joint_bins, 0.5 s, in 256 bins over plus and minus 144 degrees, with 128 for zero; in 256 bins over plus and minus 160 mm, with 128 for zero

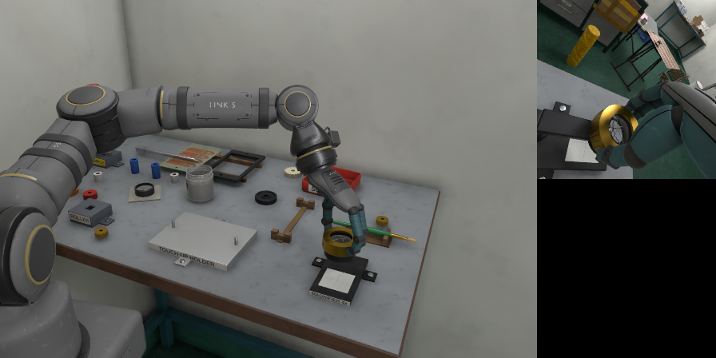R joints -13 75 -91 91 45 69 57, 346 -363 96, 0 1 -100, -65 -76 0, 50, tips 16 9 105, 17 72 105, 2 70 105. Torso joints 533. Base. Camera -274 -381 505, 87 19 -45, 22 -98 1

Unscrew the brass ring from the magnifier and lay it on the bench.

125 104 137 144 135 98 79 109 127 128 128 128 128 128 128 128 128 128 128 128 128
